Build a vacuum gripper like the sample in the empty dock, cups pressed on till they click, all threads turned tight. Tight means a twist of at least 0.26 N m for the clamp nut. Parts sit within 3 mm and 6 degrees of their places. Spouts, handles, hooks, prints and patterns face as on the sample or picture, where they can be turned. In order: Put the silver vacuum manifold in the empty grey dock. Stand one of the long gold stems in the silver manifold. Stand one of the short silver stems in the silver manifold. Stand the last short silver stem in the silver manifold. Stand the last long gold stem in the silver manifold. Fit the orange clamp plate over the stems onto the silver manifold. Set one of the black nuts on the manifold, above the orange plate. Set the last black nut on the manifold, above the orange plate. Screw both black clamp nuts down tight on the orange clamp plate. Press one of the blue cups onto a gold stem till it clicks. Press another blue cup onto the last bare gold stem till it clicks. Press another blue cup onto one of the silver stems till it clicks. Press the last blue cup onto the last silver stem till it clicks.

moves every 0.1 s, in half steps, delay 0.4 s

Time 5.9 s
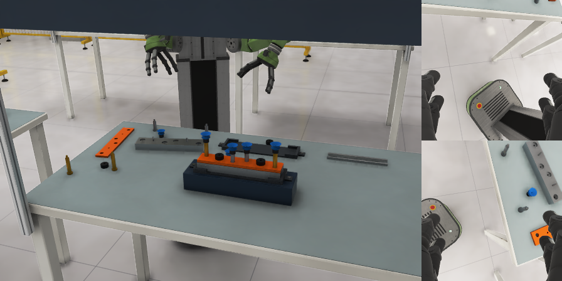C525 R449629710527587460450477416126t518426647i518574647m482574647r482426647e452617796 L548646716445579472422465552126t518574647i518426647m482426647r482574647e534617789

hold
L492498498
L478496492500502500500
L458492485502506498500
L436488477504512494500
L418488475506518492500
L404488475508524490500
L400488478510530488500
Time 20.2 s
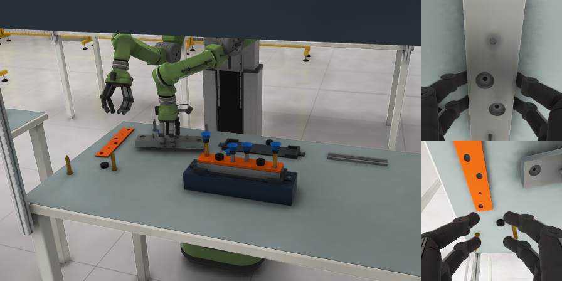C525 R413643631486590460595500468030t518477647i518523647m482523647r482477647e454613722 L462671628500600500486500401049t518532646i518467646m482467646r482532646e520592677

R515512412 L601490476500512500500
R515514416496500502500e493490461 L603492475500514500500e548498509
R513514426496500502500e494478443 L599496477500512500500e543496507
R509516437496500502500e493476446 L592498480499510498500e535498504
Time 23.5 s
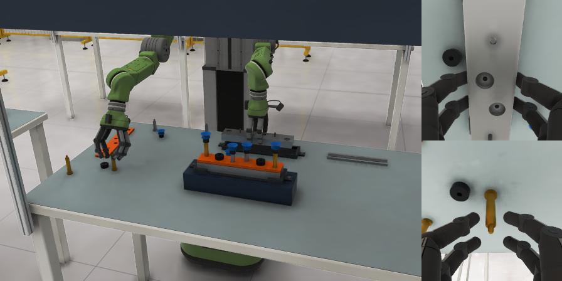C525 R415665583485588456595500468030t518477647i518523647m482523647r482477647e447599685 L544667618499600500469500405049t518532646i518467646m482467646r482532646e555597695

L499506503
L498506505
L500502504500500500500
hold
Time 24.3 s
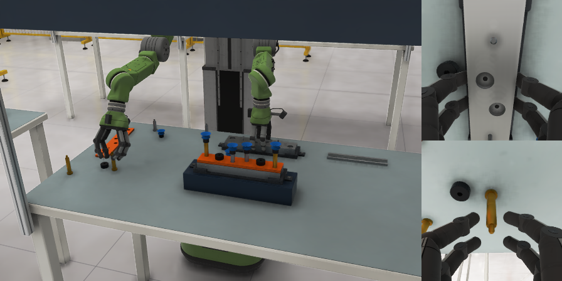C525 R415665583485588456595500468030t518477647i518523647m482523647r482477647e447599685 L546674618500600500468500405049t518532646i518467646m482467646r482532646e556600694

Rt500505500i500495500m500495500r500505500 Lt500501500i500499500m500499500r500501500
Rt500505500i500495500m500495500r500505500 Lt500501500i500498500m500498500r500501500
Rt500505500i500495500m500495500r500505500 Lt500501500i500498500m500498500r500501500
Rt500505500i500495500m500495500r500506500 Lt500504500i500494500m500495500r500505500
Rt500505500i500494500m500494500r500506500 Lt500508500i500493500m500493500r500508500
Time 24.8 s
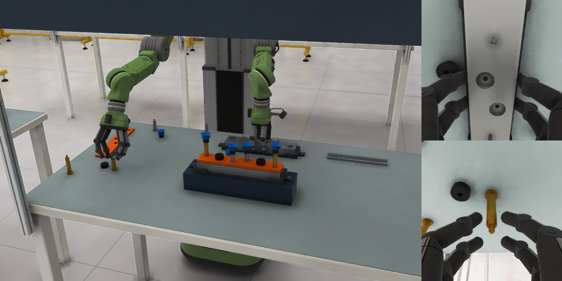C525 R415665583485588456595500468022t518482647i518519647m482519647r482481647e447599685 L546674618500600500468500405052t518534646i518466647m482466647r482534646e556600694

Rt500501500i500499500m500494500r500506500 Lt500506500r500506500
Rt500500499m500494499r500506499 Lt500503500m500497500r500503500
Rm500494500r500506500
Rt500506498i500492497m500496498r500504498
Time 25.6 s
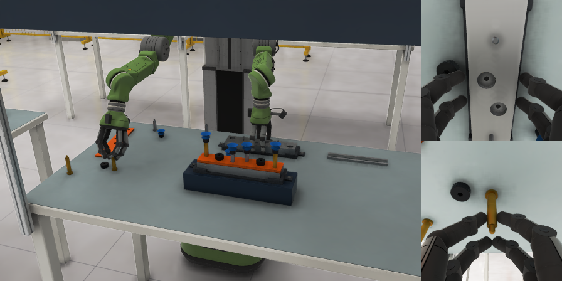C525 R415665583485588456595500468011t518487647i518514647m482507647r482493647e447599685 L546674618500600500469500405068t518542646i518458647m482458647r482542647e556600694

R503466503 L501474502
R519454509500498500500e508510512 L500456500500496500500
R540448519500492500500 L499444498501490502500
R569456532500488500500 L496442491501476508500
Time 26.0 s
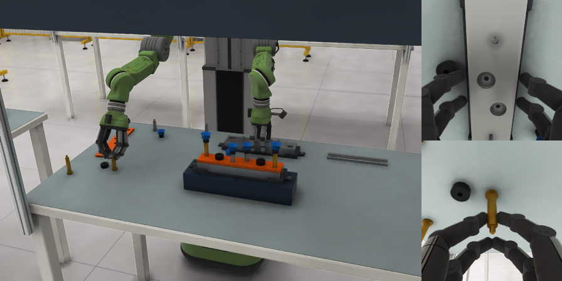C525 R415664583485588456595500468007t518490647i518513647m482506645r482495645e447599685 L546674618500600500469500405068t518542646i518458647m482458647r482542647e556600694

R593466541500484500500 L494450483503464512500
R610478544500480500500e523514527 L492462477503456512500e501504473
R613482545500480500500 L492472477501452513500
R615488549500480500500 L491476475499450513500
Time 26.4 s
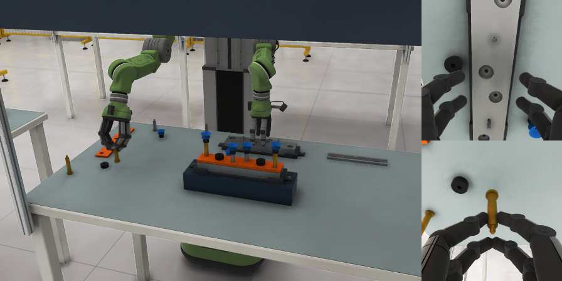C525 R419656585486588455596500471007t518490647i518513647m482506645r482495645e449601688 L545666618500600500472500404068t518542646i518458647m482458647r482542647e556597695

R613490550499478498500 L492478477498452514500
R614490547499478498500 L492476477495452513500
R614492547500480500500 L491478480495452513500
R614492547502480499500 L490478478495452513500
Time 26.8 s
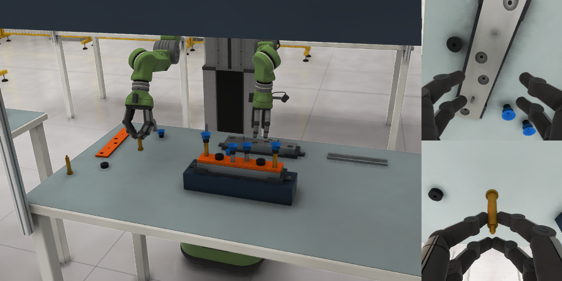C525 R441650594492588453599500483007t518490647i518513647m482506645r482495645e458606699 L543657613491600500502500400068t518542646i518458647m482458647r482542647e556597690

R614492547502478499500 L490478478492452512500
R612494548502478499500 L490478478492452510500
R612496548499480498500 L488480479492452510500
R612498548499480498500 L488480479490452511500
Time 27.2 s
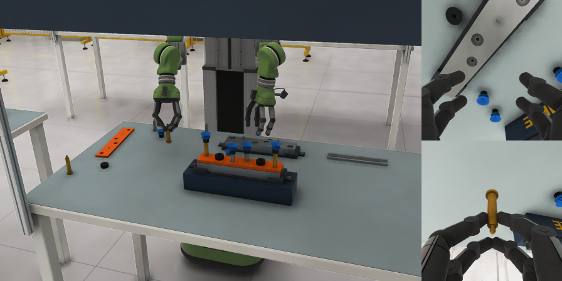C525 R465648604498588452600501498007t518490647i518513647m482506645r482495645e465610709 L541653608482598493538500407068t518542646i518458647m482458647r482542647e557599689

R611498546501478497500 L488480479489452509500
R608500545502480499500 L487480482488454508500
R600504542500482500500 L489482481490458507500
R579510534499484498500 L491486484492464506500
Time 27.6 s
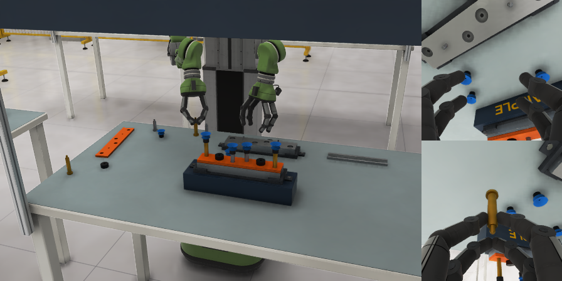C525 R490647613506588453599501513007t518490647i518513647m482506645r482495645e470612716 L539648602479596480568500427068t518542646i518458647m482458647r482542647e557601691

R555514525499488498500 L492488488493472503500
R529516515 L493494494494482501500
R510514507 L495496498496490500500
R499510503 L498496501498494501500
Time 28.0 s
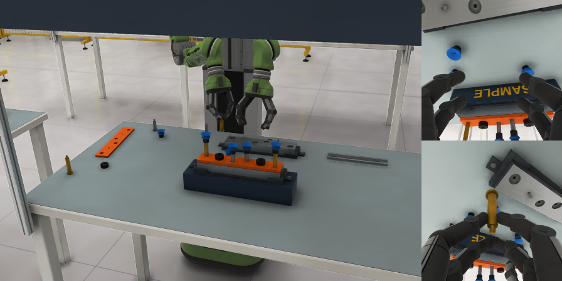C525 R513648623512588454596501527007t518490647i518513647m482506645r482495645e474612719 L537644597482592466589500454068t518542646i518458647m482458647r482542647e556604693

hold
Re502506495
hold
hold
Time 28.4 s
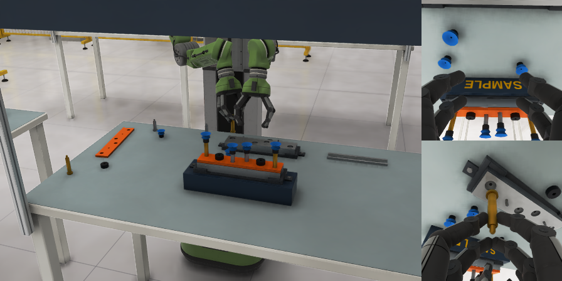C525 R521651626515588455595501532007t518490647i518513647m482506645r482495645e476613720 L536643594487591460595500468068t518542646i518458647m482458647r482542647e555605694

hold
hold
hold
R496500502 L497498503
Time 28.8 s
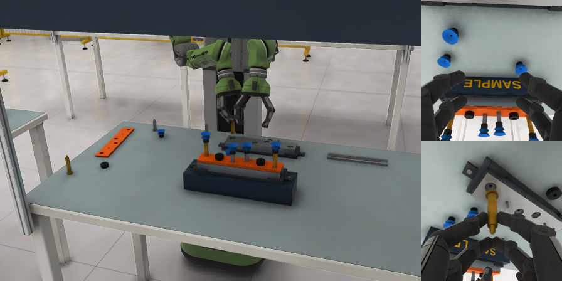C525 R521652626515588455595500532007t518490647i518513647m482506645r482495645e475614720 L536643594487591460595500469068t518542646i518458647m482458647r482542647e555605694

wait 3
R498510501502498499500
R496520502
R496522502
R499516503
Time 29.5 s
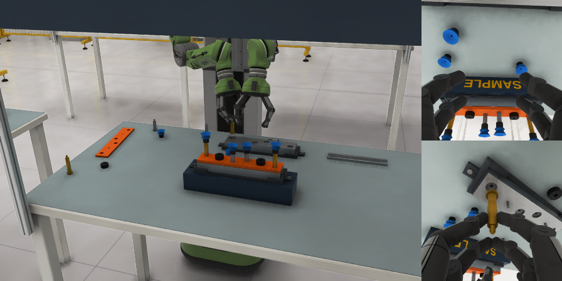C525 R521652626515588455595500532007t518490647i518513647m482506645r482495645e475614720 L536643595487591460595500469068t518542646i518458647m482458647r482542647e555605694

R501514502
R499512503
R499506503
hold
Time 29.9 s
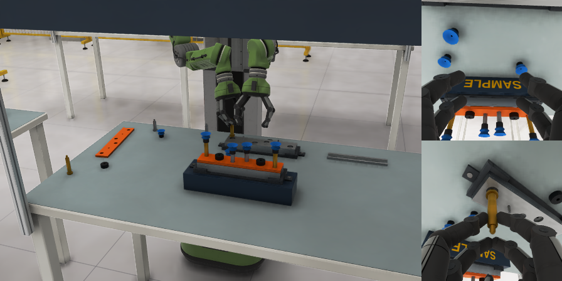C525 R521655626516588456594500533007t518490647i518513647m482506645r482495645e475614720 L536643595487591460595500469068t518542646i518458647m482458647r482542647e555605694

hold
Rt500511495i500483493m500488494r500512494 Lt500497500i500503500m500503500r500497500
Rt500504498i500494498m500496498r500504498 Lt500491500i500508500m500508500r500492500
Rt500499500i500501500m500501500r500499500 Lt500488500i500512500m500512500r500488500
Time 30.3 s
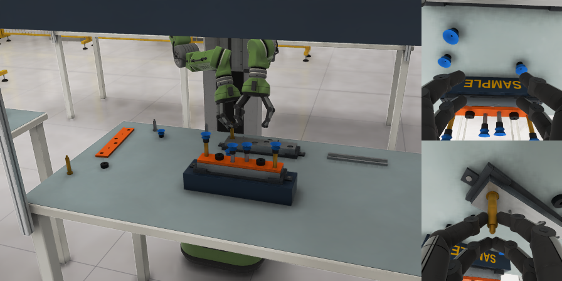C525 R521658626516588456595500533007t518490647i518513647m482506645r482495645e475615721 L536643595487591460595500469068t518542646i518458647m482458647r482542647e555605694

R499500503t500499500i500501500m500501500r500499500 Lt500488500i500512500m500512500r500488500
Rt500498500i500502500m500502500r500498500 Lt500488500i500512500m500512500r500488500
Rt500498500i500502500m500502500r500498500 Lt500498500i500504499m500504499r500496499
Rt500495499i500505499m500507500r500493500 Lt500493498i500511497m500511497r500489497
Rt500490500i500510500m500513501r500487501 Lt500498500i500503500m500503500r500497500
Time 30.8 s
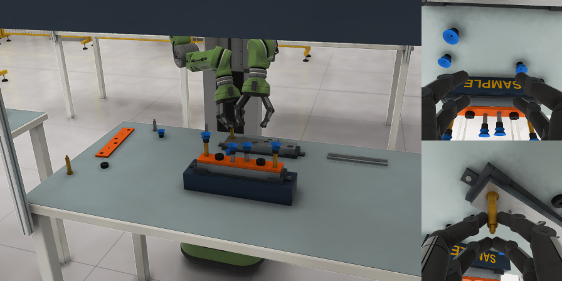C525 R521658626516588456594500533009t518489647i518514647m482507645r482494645e475615721 L536643595487591460595500469054t518535646i518464647m482465647r482536647e555605694

Rt500491500i500508500m500513501r500487501 Lt500495499i500506499m500506499r500495499
Ri500504500 Lt500501501i500499501m500499501r500502501
Rr500495500 Lt500498499i500505499m500505499r500496499
Lt500501501i500498501m500498501r500501501
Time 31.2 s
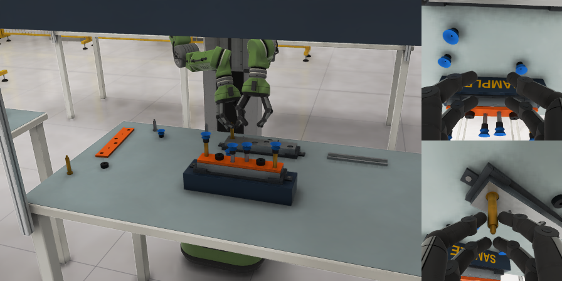C525 R521658626516588456594500533015t518486647i518517647m482510645r482491645e475615721 L536643595487591460595500469035t518526646i518475646m482475646r482525646e555605694

R500496504r500499500
R498484510
R492470517500502500500 L497498503
R480454529501506502500 L492498512
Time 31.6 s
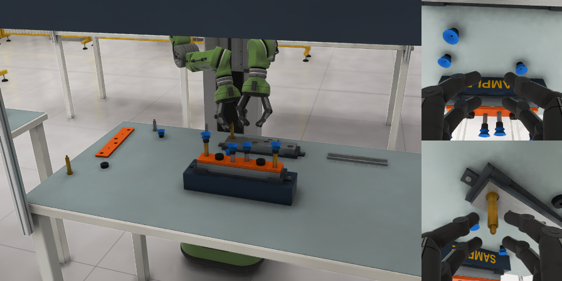C525 R521658626516588456594500533031t518477647i518524647m482522646r482478646e475615721 L536643595487591460595500469026t518522646i518480646m482480646r482521645e555605694

R465448540501512502500e494494511 L487498524e499494518
R442458551503522501500 L476500539
R422474555503532501500 L467502552502502499500
R411490556504540500500 L458502567
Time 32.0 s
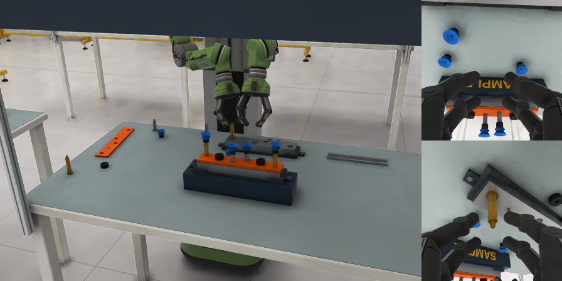C525 R519654628515588456595500532031t518477647i518523647m482523647r482477646e474615722 L535643595487591460595500469030t518523647i518477647m482478647r482522646e555605694

R409496552504542500500 L450502578502500499500
R409502550505544502500 L448508583
R410504548505544502500 L447510586502500499500
R410508548504542500500 L447512586
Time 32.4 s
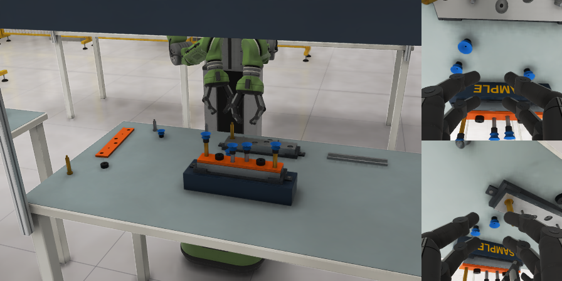C525 R506646638507589455599500514031t518477647i518523647m482523647r482477646e470615730 L530643604487591461595500468030t518523647i518477647m482478647r482522646e555605700

R409508550504542500500 L448514585503502501500
R407510551504544500500 L448516585504502500500
R409512550504544500500 L448516583
R409514550504544500500 L448520583
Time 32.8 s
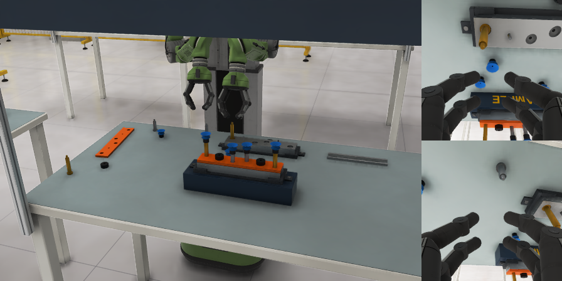C525 R487647649494591458599499483031t518477647i518523647m482523647r482477646e464615741 L519645621488591461595499469030t518523647i518477647m482478647r482522646e559606712

R410514549504542500500 L449522580503500501500
R411516547504542500500 L453522572
R416518542504540500500 L460522562504502500500e513500490
R430520534504532500500 L470522545e505498491
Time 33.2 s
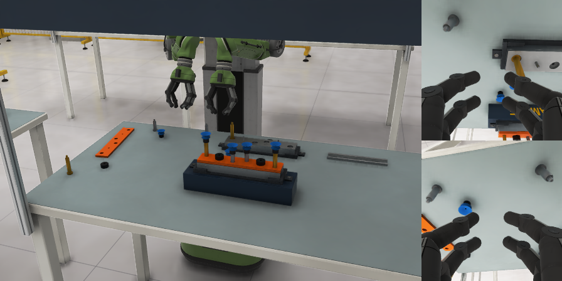C525 R467649659483592465589499454031t518477647i518523647m482523647r482477646e461615751 L507648639488592462595499468030t518523647i518477647m482478647r482522646e565606718

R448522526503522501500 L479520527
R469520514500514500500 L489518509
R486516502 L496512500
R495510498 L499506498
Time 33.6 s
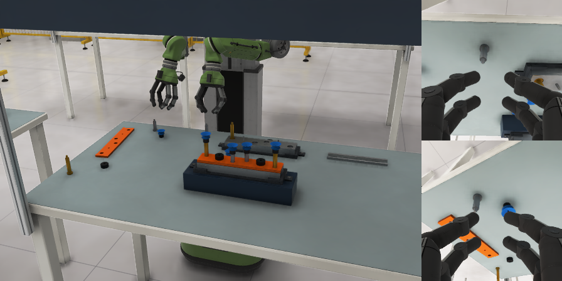C525 R449652669475593473572500431031t518477647i518523647m482523647r482477646e463614759 L498653654488593464595500468030t518523647i518477647m482478647r482522646e570607718

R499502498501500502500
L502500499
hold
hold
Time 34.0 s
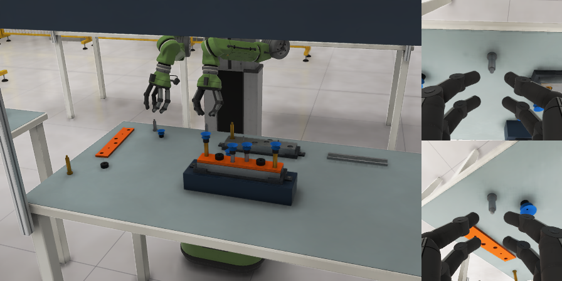C525 R443656671473593476566500425031t518477647i518523647m482523647r482477646e465615761 L496657656488593464595500468030t518523647i518477647m482478647r482522646e570607717

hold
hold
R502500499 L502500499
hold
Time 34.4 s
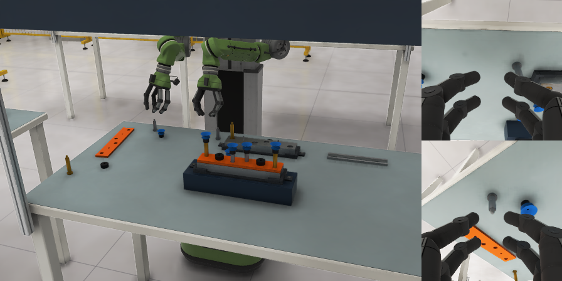C525 R443656671473593476566500425031t518477647i518523647m482523647r482477646e465615761 L496657656488593465595500468030t518523647i518477647m482478647r482522646e570607717

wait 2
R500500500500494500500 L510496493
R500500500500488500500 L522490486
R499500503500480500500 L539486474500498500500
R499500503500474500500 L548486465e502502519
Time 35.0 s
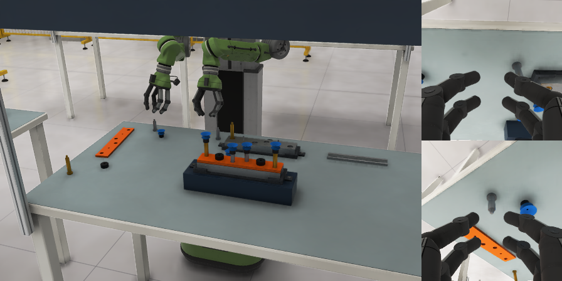C525 R443657671473593476566500425031t518477647i518523647m482523647r482477646e465615760 L496657656488593465595500467030t518523647i518477647m482478647r482522646e570607717

R499500503499474498500e510494513 L542494468e498508516
R499500503499478498500 L530504473
R498500501498486501500 L514510483
R498502501500492500500 L504514489
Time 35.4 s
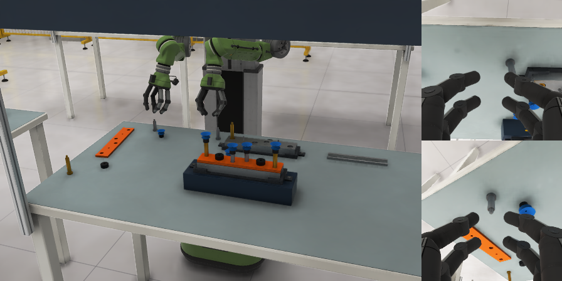C525 R443657670475593474572501431031t518477647i518523647m482523647r482477646e466615761 L501655652488593465595500468030t518523647i518477647m482478647r482522646e570607719

R500500500500496500500 L500510496
hold
hold
hold
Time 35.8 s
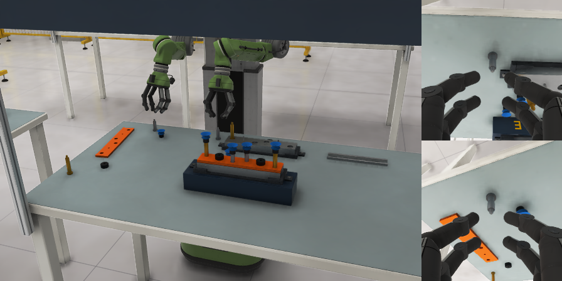C525 R443657671479593470582500443031t518477647i518523647m482523647r482477646e468614764 L507656646488593465595500468030t518523647i518477647m482478647r482522646e570608721

L498512496
L496530491
L493546485
L492552482
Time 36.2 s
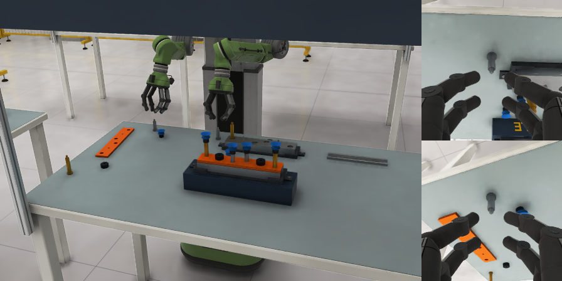C525 R442657671480593470583500444031t518477647i518523647m482523647r482477646e468614764 L507657646488593465595500468030t518523647i518477647m482478647r482522646e569608721

L494542483
L498526490
L498512496
hold
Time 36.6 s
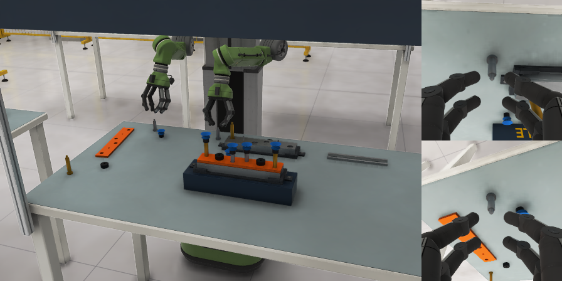C525 R443657671480593470583500444031t518477647i518523647m482523647r482477646e468614764 L506664643488593465595500468030t518523647i518477647m482478647r482522646e568610720

hold
hold
Lt500497500i500503500m500503500r500498500
Lt500495500i500505500m500505500r500496500
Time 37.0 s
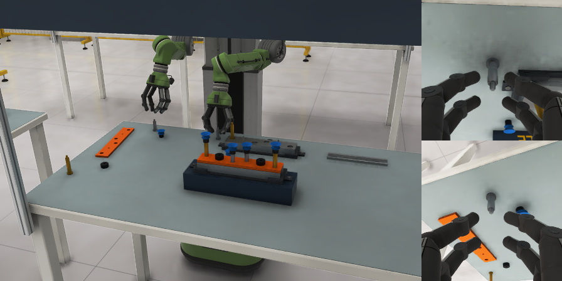C525 R442657671480593470583500444031t518477647i518523647m482523647r482477646e468614764 L505669641488593465595500468030t518523647i518477647m482478647r482522646e566612719

Lt500495500i500505500m500505500
Lt500495500i500505500m500505500r500496500
Lt500495500i500505500m500505500r500496500
Lt500495500i500505500m500505500r500496500
Lt500495500i500505500m500505500r500496500
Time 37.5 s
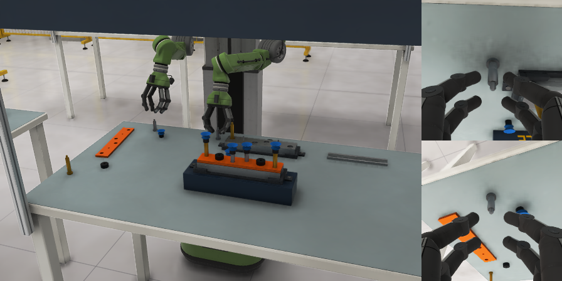C525 R442657671480593470583500444031t518477647i518523647m482523647r482477646e468614764 L505669641488593465595500468025t518521647i518479647m482480647r482521646e566612719

Lt500495500i500505500m500505500r500496500
Lt500499500i500501500m500505500r500496500
Lm500505500r500496501
Lt500501499i500500499m500505500r500496500
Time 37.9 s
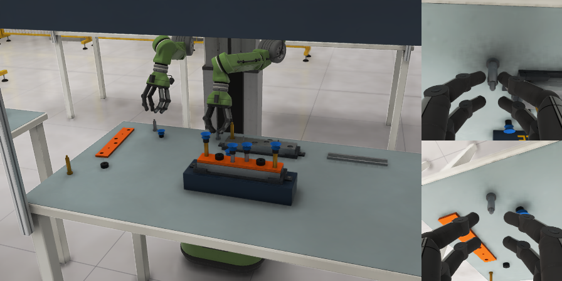C525 R443657671480593470583500444031t518477647i518523647m482523647r482477646e468614764 L505669641488593465595500468013t518514647i518485647m482485647r482516646e566612719

Lm500505500r500495500
Lr500494500
Lr500495500
Lt500496498i500506498m500506497r500495497
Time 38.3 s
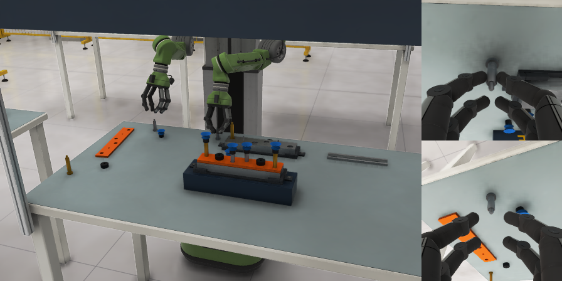C525 R443657671480593470583500444031t518477647i518523647m482523647r482477646e468614764 L505669641488593465595500468011t518513647i518486647m482491647r482512647e566612719

Lt500491497i500513495m500514493r500488494
L501496502t500490496i500515494m500516492r500487493
L501484502
L502468499t500491496r500486493
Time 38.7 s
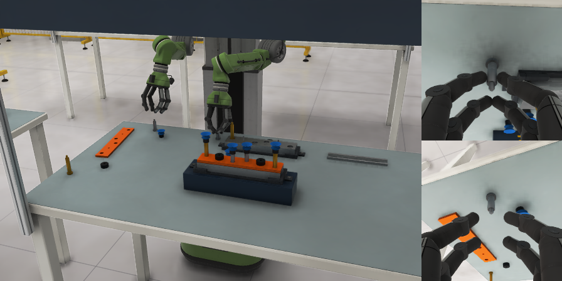C525 R442657671480593470583500444031t518477647i518523647m482523647r482477646e468614764 L505669641488593465595500468012t518514647i518486647m482494647r482508647e566612719

L508444494500496500500t500490496i500514494
L518424487499492498500m500515492
L533414476499486498500i500515493m500516491r500485492
L547412463500480500500t500488495i500517492m500518490r500483491
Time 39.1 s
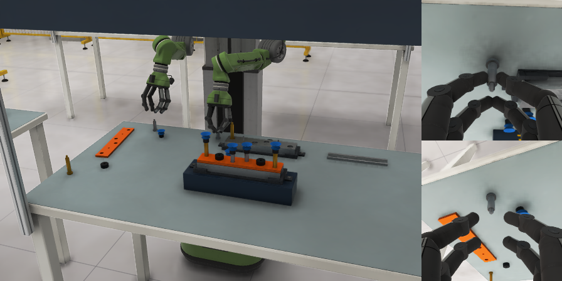C525 R442657671480593470583500444031t518477647i518523647m482523647r482477646e468614764 L505668641488593464595500468008t518512646i518488646m482496646r482507646e567612719

L560426453500474500500t500487494i500519491m500519489r500482490
L572446445500470500500
L578476440500466500500
L579502438499464498500m500519490e480498476
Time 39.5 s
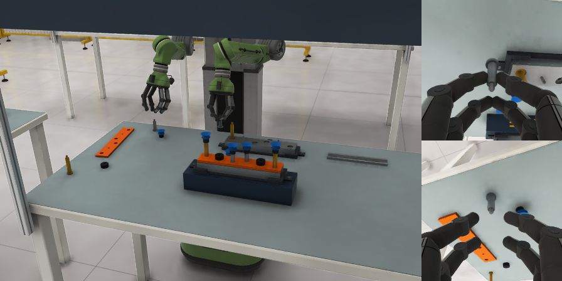C525 R442657671480593470583500444031t518477647i518523647m482523647r482477646e468614764 L509653638490593463596500474007t518511646i518488646m482496646r482507646e565609718

L577530441501466497500e485504476
L570548446499470498500e488508479
L554554460499478498500e493514484
L538548472499484498500
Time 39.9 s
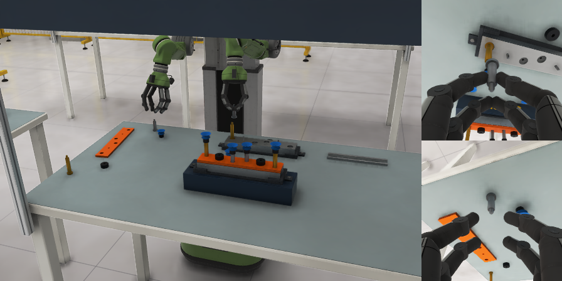C525 R442657671480593470583500444031t518477647i518523647m482523647r482477646e468614764 L524642627497593462600501494007t518511646i518488646m482496646r482507646e561607715

L518538487
L507524497
L501512502
L499502503498500501500
